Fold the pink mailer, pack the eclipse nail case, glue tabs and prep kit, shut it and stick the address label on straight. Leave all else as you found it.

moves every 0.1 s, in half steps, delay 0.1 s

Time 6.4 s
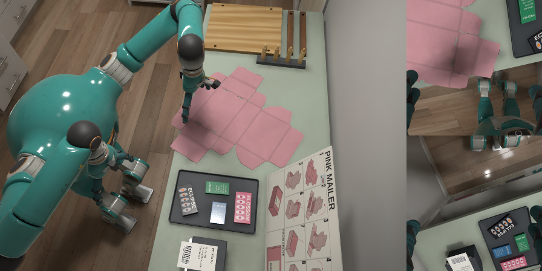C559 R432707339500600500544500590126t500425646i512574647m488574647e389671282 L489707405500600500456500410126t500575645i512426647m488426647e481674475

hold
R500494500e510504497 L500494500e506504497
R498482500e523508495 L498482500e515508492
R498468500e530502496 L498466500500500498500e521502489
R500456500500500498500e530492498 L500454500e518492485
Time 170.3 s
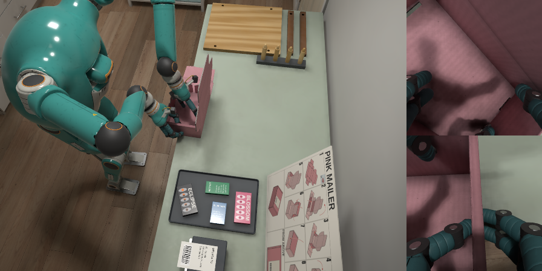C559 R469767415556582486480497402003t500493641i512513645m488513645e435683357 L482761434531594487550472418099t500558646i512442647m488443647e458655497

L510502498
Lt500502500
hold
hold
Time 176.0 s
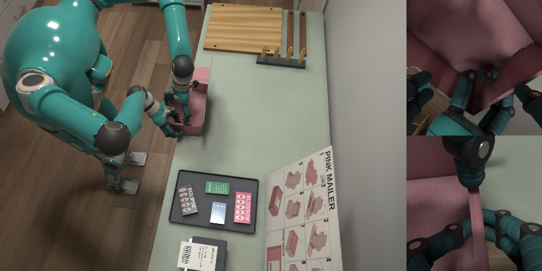C559 R469768415556582487481497402003t500493641i512512645m488513645e435683357 L469750425482598494557505418098t500557645i512442647m488442647e463666497

L504526511
L504534513
L507540515
L507544517t500498502
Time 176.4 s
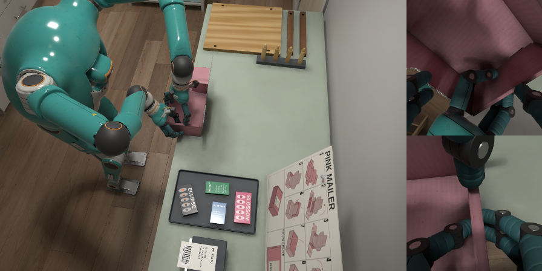C559 R469767415556582487480497402003t500493641i512512645m488513645e435683357 L469750425483598492557503418098t500557645i512442647m488442647e463666498

hold
Lt500499502
L507542515
Lt500498502
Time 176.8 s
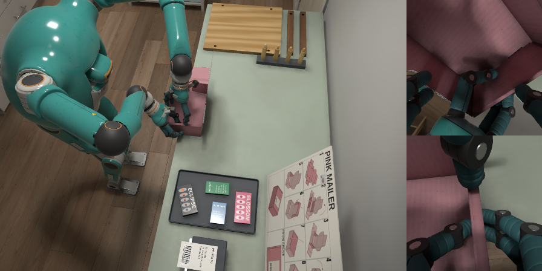C559 R469768415556582487480497402003t500493641i512512645m488513645e435683357 L468751426484598490556501417100t500559645i512442647m488442647e464666499

Rt500515492i500485494m500483493
R497514496t500509496i500489496m500488495
R497510496501502504500t500506497i500492497m500491496 Lt500494503
R496506499t500504499i500495498m500493498
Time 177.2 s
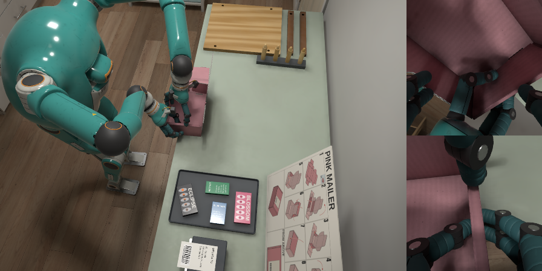C559 R469767415556582487480497402004t500492642i512512645m488513645e435683357 L469751426484598490557501418103t500562645i512442647m488442647e464667499

R496502499501504504500t500503499i500496499m500494498 Lt500493503
Rt500502499i500497499m500495498 Lt500493502
Rt500503499m500495498 Lt500493502
Rt500502500i500498500m500496499
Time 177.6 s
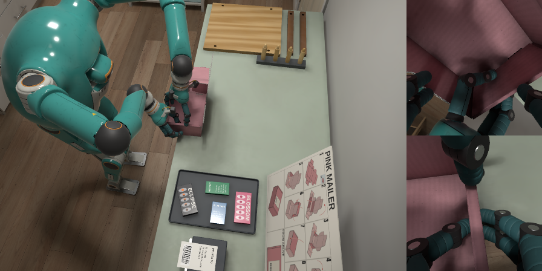C559 R468767415554583486479497402006t500490643i512512645m488513646e435683358 L469751426484598490557501418101t500561646i512442647m488442647e464666499

Ri500499500m500497499 Lt500493502
Lt500492502
Rt500501500i500499500m500497500
Rt500500501i500501500m500498500
Rt500499501i500501501m500499500
hold
Ri500499500 Lt500491502
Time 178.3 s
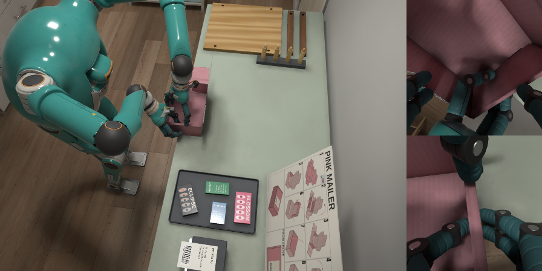C559 R468767415554583486478497402008t500488645i512513646m488513646e435683358 L469751425484598490557501418101t500560646i512442647m488442647e464667499

Rm500499500 Lt500491501
hold
R506504499t500499500
R508504499 Lt500491502
hold
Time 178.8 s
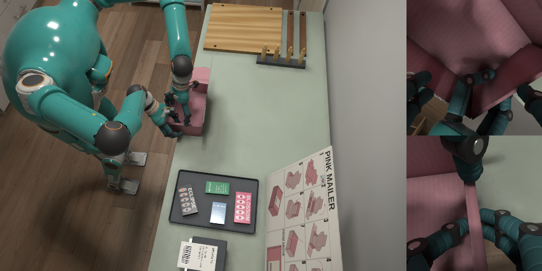C559 R468768415554583486478497402009t500487645i512513646m488514647e435683358 L469751425484598490557501418101t500560645i512442647m488442647e464667499

Lt500490502
hold
hold
L502518512516492509500
L501500506516488509500t500490503e493500473
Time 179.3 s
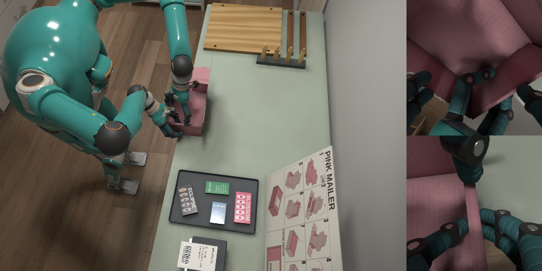C559 R468768415554583486478497402010t500486645i512512646m488513647e435683358 L469751426483598491558503418101t500560645i512442647m488442647e463667499

R504502499t500498500i500502500m500501500 L498482498514488508500
L496466499509490505500
Rt500499500 L500460524503494504500
L507470550497498505500t500505499
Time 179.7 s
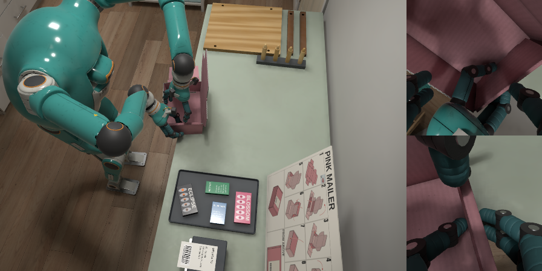C559 R469768415554583486478497402014t500483645i512514646m488515647e435683357 L469744427481598494563508422092t500551648i512442647m488442647e462662499

L507486539t500508498
L502498514
hold
Rt500501500m500498499 L498504498500502500500t500502499
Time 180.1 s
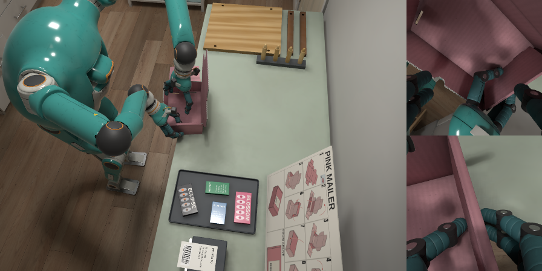C559 R469768415554583486479497402015t500483645i512514646m488516647e435683357 L470742432480598493563507422099t500558646i512442647m488442647e463661505

hold
Rt500502500m500497499
hold
hold
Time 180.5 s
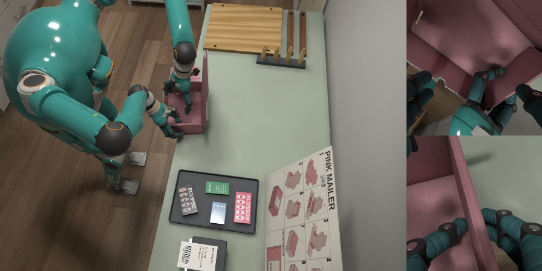C559 R469768415554583486478497402014t500484646i512514646m488516647e435683357 L470743432480598493562507422100t500559645i512442647m488442647e463661505

hold
Rm500496499
hold
hold
L499494543492496503500t500502500i500498500m500497500
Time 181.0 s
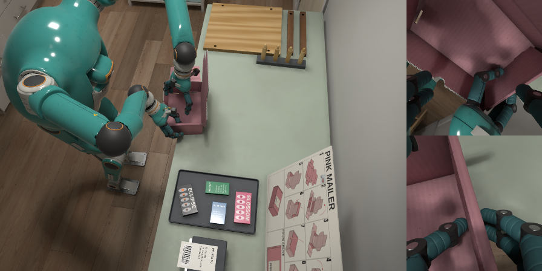C559 R469768415554583486478497402013t500484646i512514646m488515647e435683357 L470743432480598493562507422100t500559645i512442647m488442647e463661505

L501486585483492505500t500511500i500489500m500489500
Rm500497499 L498482604475486506500t500515500i500481498m500481498
L492484603471480509500t500524494i500476493m500476493
L485490600467476510500t500523489i500475487m500474487e466510662
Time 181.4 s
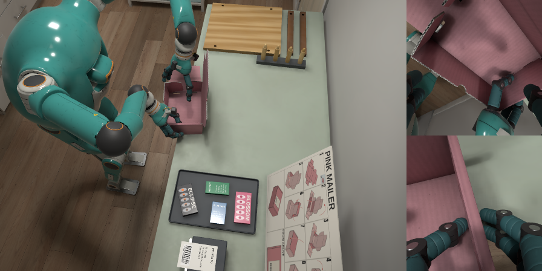C559 R469768415554583486479497402013t500484646i512514646m488514647e435683357 L469739452477594474570497428126t500576644i512424645m488424645e462659536

L481496601466474512500t500524484i500477486m500477486e449522661
L479504601464472513500t500517487e432536658
Rt500502500m500498499 L481514597460470513500e418546646
L490534583458468514500t500502497
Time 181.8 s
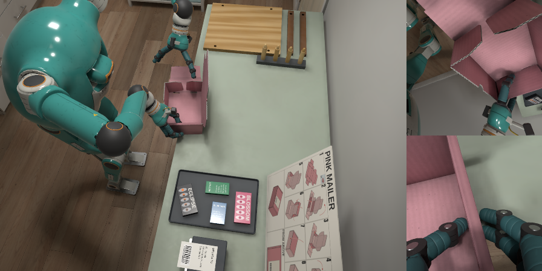C559 R469768415554583486479497402013t500484646i512514646m488514646e435683357 L464739474479580444584485448126t500599629i512402632m488402632e447666570

L504554566458468514500
Rm500498499 L522574545458468514500
L540580521461470511500e494572521
L552568495471478509500e521570494
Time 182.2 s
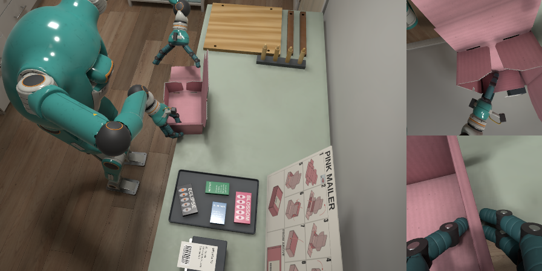C559 R469768415554583486479497402012t500485646i512514646m488514646e435683357 L469753483490556418595482476126t500598628i512401631m488401631e438681583

Rt500501499 L558548471481484505500e533566480
L553530466488490502500
Rt500501499 L538522473492494501500
L520510484496496501500
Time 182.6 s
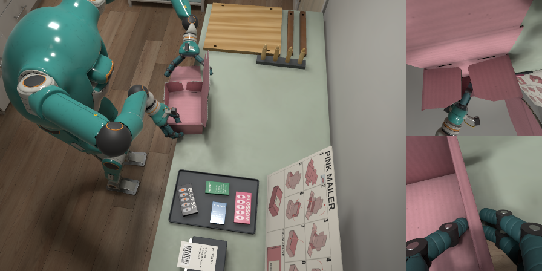C559 R469768415554583486478497402013t500485646i512514646m488514646e435683357 L480761477495547412597482485126t500598628i512401631m488401631e444693579

Rm500499499 L505504495
Rm500499500
hold
L500500500
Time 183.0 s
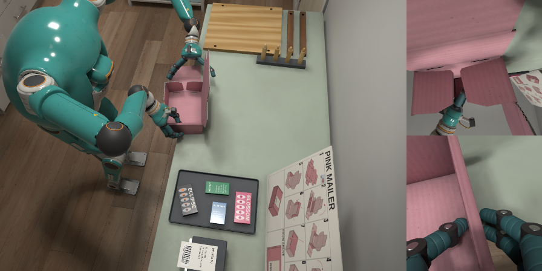C559 R469768415554583486478497402013t500484645i512514646m488515647e435683357 L481761477496546411598483486126t500598628i512401631m488401631e445693578

hold
hold
L500498500
hold
hold
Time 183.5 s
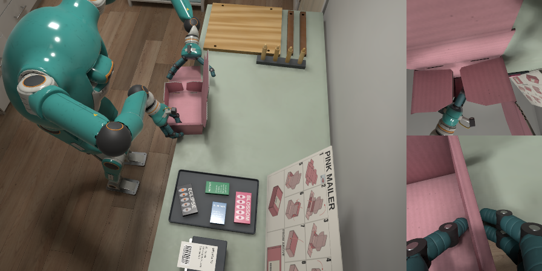C559 R469768415554583486478497402013t500484645i512514646m488515647e435683357 L481761477496546411598483486126t500598628i512401631m488401631e445693578

hold
R500498500t500501500i500496500m500499500
R500496500t500501500
R500494500t500500499i500496500
Rt500501500i500495500m500499500
R500498500t500503499i500499499m500498499
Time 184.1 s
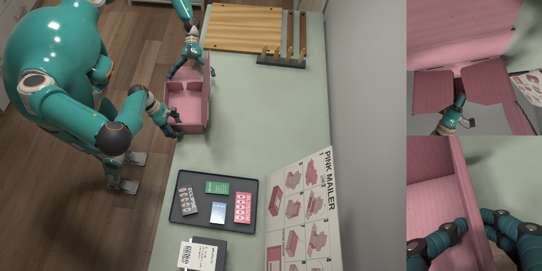C559 R469767415554583486478497402013t500484646i512511647m488515647e435683357 L481761477496546411598483486126t500598628i512401631m488401631e445693578

Rt500508497i500497498m500494498
Rt500512495i500494497m500491497
Rt500512495i500492497m500491497
Rm500492497
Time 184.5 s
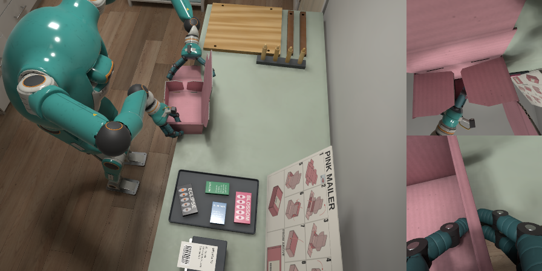C559 R469767415554583486478497402006t500488644i512509645m488512646e435682357 L481761477496546411598483486126t500598628i512401631m488401631e445693578

Rt500509497
hold
Ri500493497
Rm500492497
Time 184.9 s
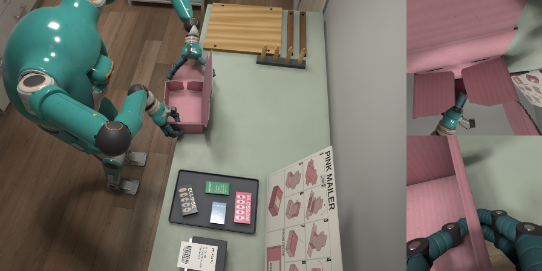C559 R469767415554583486479497402005t500488645i512509646m488512646e435682357 L481761477496546411598483486126t500598628i512401631m488401631e445693578

hold
R498498500
R496496501
hold
hold
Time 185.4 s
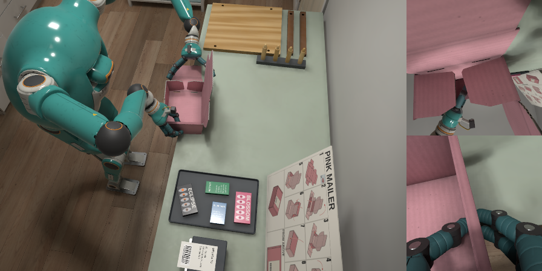C559 R468767415554583486479497402005t500488645i512509646m488512646e435682357 L481761477496546411598483486126t500598628i512401631m488401631e445693578

R500500500500502500500
R500500500500506500500
R500500502500508500500
R500500502500508500500
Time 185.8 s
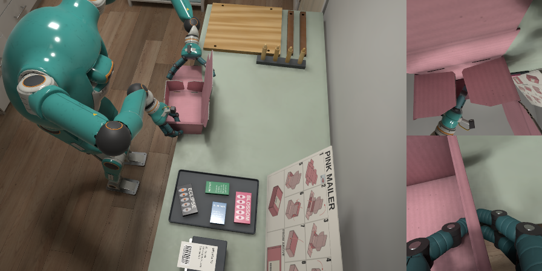C559 R468766415553583484476497403005t500488645i512509646m488512646e436683358 L481761477496546411598483486126t500598628i512401631m488401631e445693578

R500500502500508500500
R498500500502510500500
R498500500500510500500
R500500502500508500500
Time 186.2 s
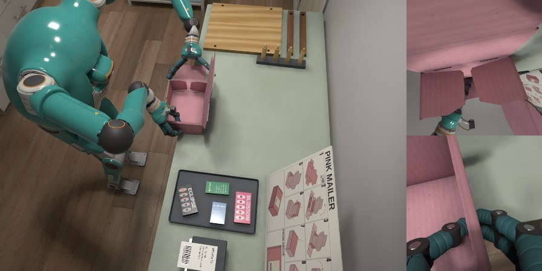C559 R468766415552583481469498405005t500488645i512509646m488512646e437683360 L481761477496546411598483486126t500598628i512401631m488401631e445693578

hold
hold
hold
R500506498
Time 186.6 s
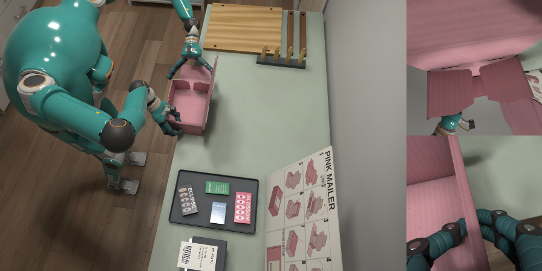C559 R468766415552583480467498406005t500488645i512509645m488512646e437684360 L481761477496546411598483486126t500598628i512401631m488401631e445693578

R500510498
R500510500
R500510502
hold
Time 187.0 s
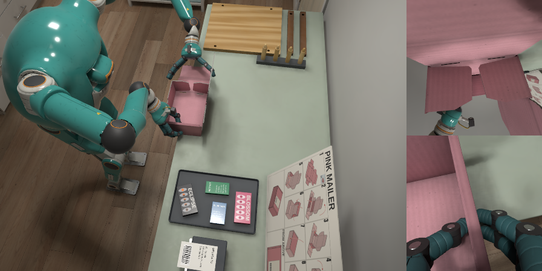C559 R468768415552583480467498406005t500489645i512509645m488512646e438685360 L481761477496546411598482486126t500598628i512401631m488401631e445693578

hold
hold
L505502493497502507500
L508502486492506512500
L508502476489508516500
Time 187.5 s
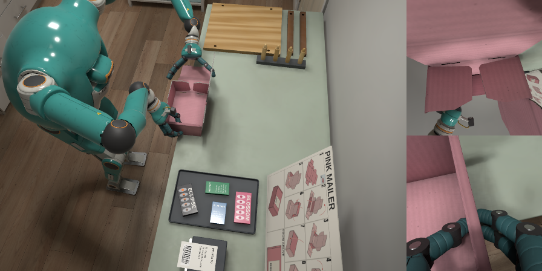C559 R468768415552583480467498406005t500489644i512509645m488512646e438685361 L482761476493545411598486486126t500598628i512401631m488401631e446695576

L509502468489508516500
L504502465494506511500
L500502465
L498502468498500502500
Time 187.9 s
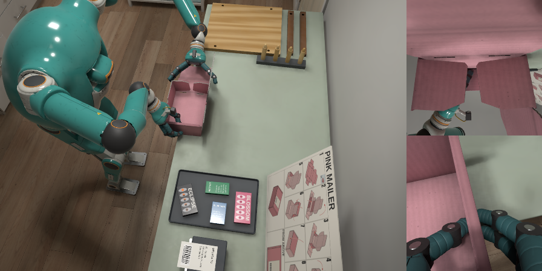C559 R468768415552583480467498406005t500489644i512509645m488512646e438685361 L483761469485538409598494481126t500598628i512401631m488401631e451700571

L497502472
L497502484
hold
hold
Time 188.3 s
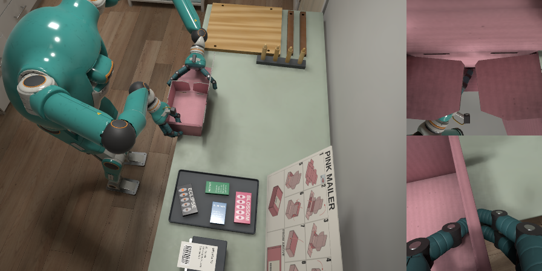C559 R468768415552583480467498406005t500489644i512509645m488512646e438685361 L482762464485537408598495481126t500598628i512401631m488401631e452701569

hold
Lt500492507i500508504m500509505
Lt500498501i500501500m500501501
Lt500491506i500506504m500507505
Lt500497503i500505503m500504502
